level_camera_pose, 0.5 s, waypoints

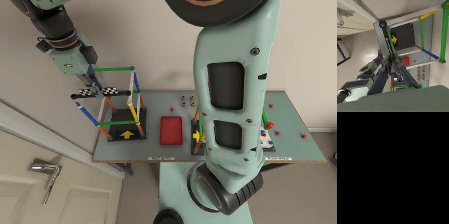R -250 375 327, 1 100 0, -7 0 100, 11. Base. Head 0 57. Camera 807, 0 84 54, 100 0 0
R438594332501600500493500600011 B500500500 E500500

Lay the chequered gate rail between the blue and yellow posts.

R436599331500600500493500600000 E500499
